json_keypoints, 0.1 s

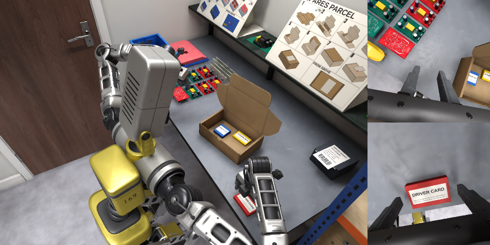R 276 -299 33, 0 0 -100, -16 -99 0, 110. L 395 230 181, 42 2 -91, 21 -98 8, 36. Base. Camera -149 -515 876, 41 57 -71, 80 -60 -3
{"right": {"points": [276.5, -300.0, 152.8, 286.5, -235.3, 33.1, 265.4, -363.6, 32.6]}, "left": {"points": [344.6, 227.8, 289.9, 401.0, 202.7, 183.3, 389.6, 257.1, 179.0]}, "base": [0.0, 0.0, 0.000]}

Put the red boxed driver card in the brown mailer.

{"right": {"points": [276.5, -299.7, 138.3, 286.3, -235.1, 18.5, 265.8, -363.5, 18.1]}, "left": {"points": [344.7, 228.3, 289.8, 401.1, 203.2, 183.2, 389.6, 257.6, 178.9]}, "base": [0.1, 0.1, 0.000]}
